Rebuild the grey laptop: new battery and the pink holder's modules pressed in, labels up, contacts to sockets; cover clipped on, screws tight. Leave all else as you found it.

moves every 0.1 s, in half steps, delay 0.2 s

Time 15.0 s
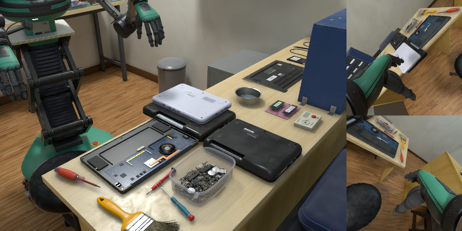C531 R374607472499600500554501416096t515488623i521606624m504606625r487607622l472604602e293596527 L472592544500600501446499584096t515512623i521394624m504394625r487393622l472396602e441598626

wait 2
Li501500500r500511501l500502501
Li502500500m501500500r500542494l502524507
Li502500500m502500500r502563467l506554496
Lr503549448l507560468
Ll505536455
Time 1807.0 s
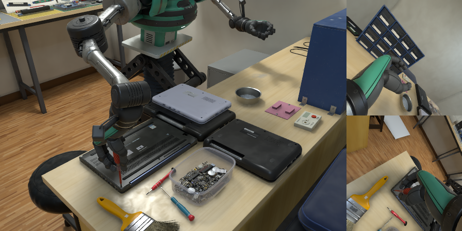C531 R463624396521598500414519548010t516533624i525558625m506557625r490544556l478542550e440562460 L590595575479500402402500521042t515482624i523425626m506425625r490460566l479461560e535562691

R503504500501572498500
R503504500500582500500
R503504500502584501500
R503504500502582501500
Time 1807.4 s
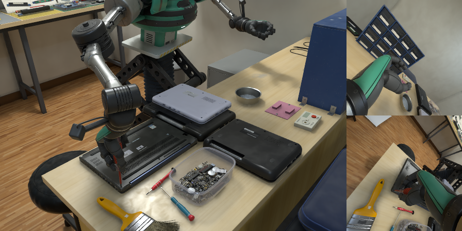C531 R463624396520598491440519578010t516533624i525559625m506557625r490544556l478542551e444565460 L590595575479500402402500521042t515482624i523425626m506425625r490460566l479461560e535562691

R501506498500570500500
R500504500500556500500
R498504499500532500500
hold
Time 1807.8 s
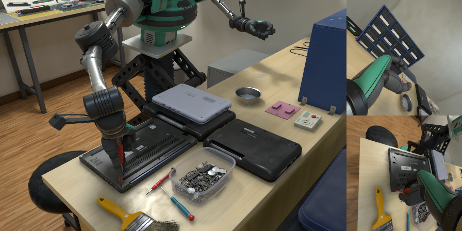C531 R464624396511598482492519598010t516533624i525559625m506557625r490544556l478542550e446566460 L590595575479500402402500521042t515482624i523425626m506425625r490460566l479461560e535562691

R498504499500502500500
hold
hold
R500492500
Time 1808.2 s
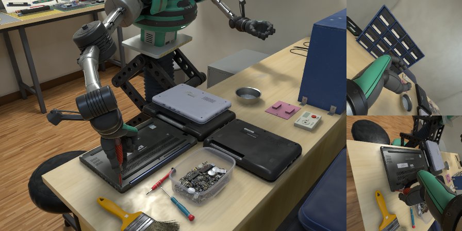C531 R464624396509598480506519598010t516533624i525558625m506557625r490544556l478542551e444566460 L590595575479500402402500521042t515482624i523425626m506425625r490460566l479461560e535562691

R500484500500492500500
R498484499500456500500
R500492500500418500500e508482493
R500498500499398502500e497478495
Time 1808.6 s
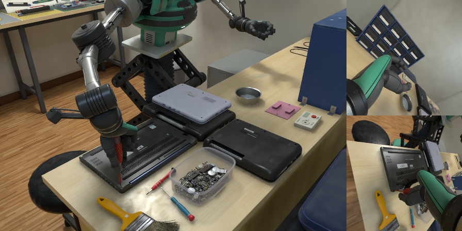C531 R463623396509598481504519598010t516533624i525559625m506557625r490544556l478542551e444566460 L590594575478500402402500522042t515482624i523425626m506425625r490460566l479461560e535562691

R498500499497394500500
R498500499500394500500
R498500499500394500500
R498498499500394500500
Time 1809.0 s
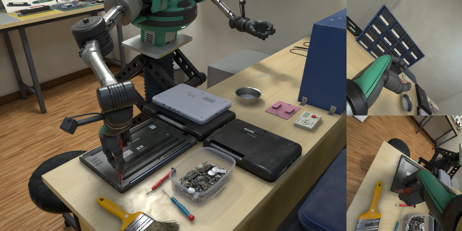C531 R464622396519598490442520579010t516533624i525559625m506557625r490544556l478542551e443562459 L590595575479500402402500521042t515482624i523425626m506425625r490460566l479461560e535562691

R498498499500394500500
R500500497500396500500
R500500497498396499500
R500498497498394499500
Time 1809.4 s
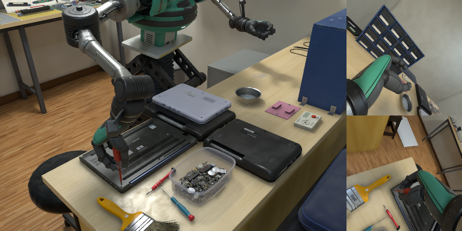C531 R463622396521598507403519516010t516533624i525559625m506557625r490544556l478542551e436553461 L590594575478500402402500522042t515482624i523425626m506425625r490460566l479461560e535562691

R500498497498394499500
R500498497498396499500
R500498497498396499500
R500498497498394499500t502518494
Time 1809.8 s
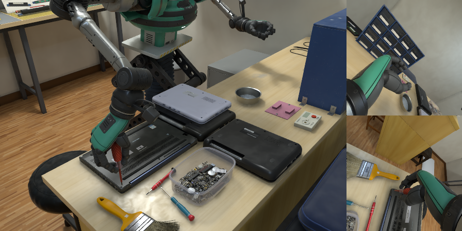C531 R463622396510598520420520443010t516533624i525559625m506557625r490544556l478542551e432535464 L590594575479500402402500521042t515482624i523425626m506425625r490460566l479461560e535562691

R500498497498396499500
R501498496498402499500
R503498497498406499500
R501498496497434497500
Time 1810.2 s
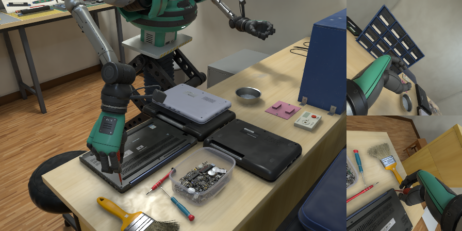C531 R462622395493597522482520404010t516533624i525559625m506557625r490544556l478542551e429524468 L590594575479500402402500521042t515482624i523425626m506425625r490460566l479461560e535562691

R500498497497472497500
hold
R501498498500500500500
R501498498
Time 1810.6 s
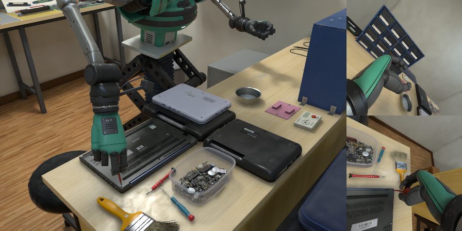C531 R462623395485598516528520406010t516533624i525559625m506557625r490544556l478542551e427523471 L590594575478500402402500522042t515482624i523425626m506425625r490460566l479461560e535562691

hold
R500504500
R500508500
R499508502
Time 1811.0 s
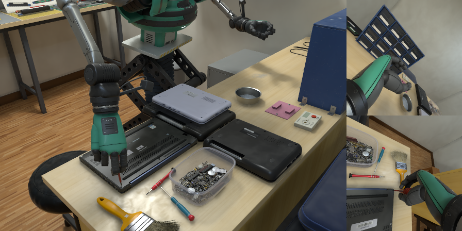C531 R462622395485598516528520406010t516533624i525559625m506557625r490544556l478542551e427523471 L590595575478500402402500522042t515482624i523425626m506425625r490460566l479461560e535562691

R499506502
R500504500
hold
hold
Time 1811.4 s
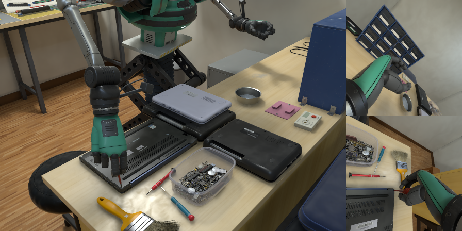C531 R462624395485598516528520406010t516533624i525559625m506557625r490544556l478542551e427524470 L590594575479500402402500521042t515482624i523425626m506425625r490460566l479461560e535562691

hold
R500504500500510500500
R499504502502524501500
R497504503503542500500
R499504502503556500500
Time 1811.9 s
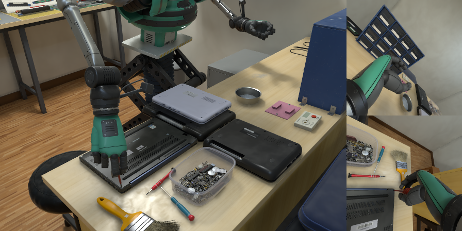C531 R462624395485598516526519405010t516533624i525559625m506557625r490544556l478542551e427524470 L590595575479500402402500521042t515482624i523425626m506425625r490460566l479461560e535562691

R500506503502568501500
R500506503502578501500
R499504502500584500500
R499504502502584501500
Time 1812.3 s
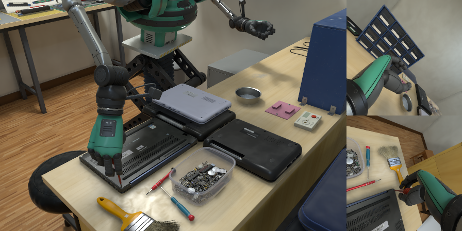C531 R462624395492597521489520403010t516533624i525559625m506557625r490544556l478542551e429524468 L590594575479500402402500521042t515482624i523425626m506425625r490460566l479461560e535562691

R500506503502574501500
R500506503502562501500
R499504502500540500500
hold
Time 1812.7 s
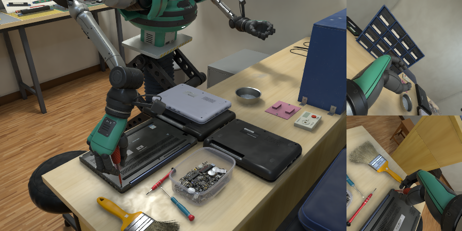C531 R462624395505598522437520425010t516533624i525559625m506557625r490544556l478542551e432530465 L590595575479500402402500521042t515482624i523425626m506425625r490460566l479461560e535562691

R500506500502504501500
hold
hold
R500504500500500500500
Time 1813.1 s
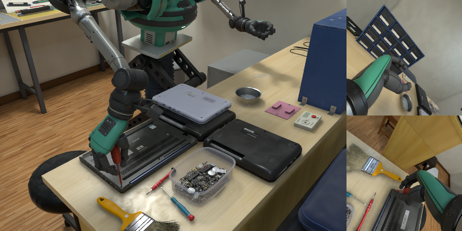C531 R462624396508598520425520437010t516533624i525559625m506557625r490544556l478542551e432533464 L590594575479500402402500521042t515482624i523425626m506425625r490460566l479461560e535562691

R499506502500510500500
R499506502500526500500
R499504502501542498500
R499504502501554498500
